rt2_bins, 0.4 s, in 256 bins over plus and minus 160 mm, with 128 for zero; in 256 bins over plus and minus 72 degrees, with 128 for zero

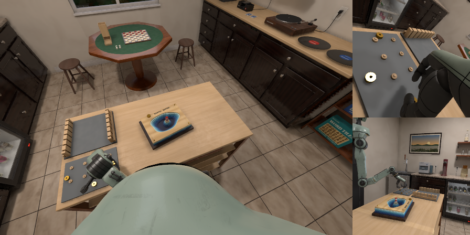R 371 342 58, 3 -2 -100, 72 70 0, 19, tips 22 30 129, 23 83 131, 8 52 89, -14 48 79. Base. Camera 103 -11 796, 59 -9 -80, -15 -99 0

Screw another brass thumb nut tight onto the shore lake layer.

0 88 161 120 129 130 128 214 128 128 128 128 128 128 128 128 128 128 128 128 128 128 128
